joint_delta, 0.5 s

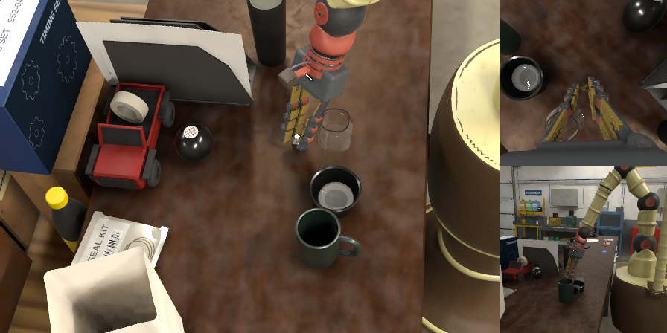R joints -3 0 27 127 58 19 79, 456 97 35, 24 28 -93, 76 -65 0, 21. Torso joints 266. Camera 341 805 1149, 15 -49 -86, -98 -15 -9

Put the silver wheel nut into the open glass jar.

R500503434531425519580490
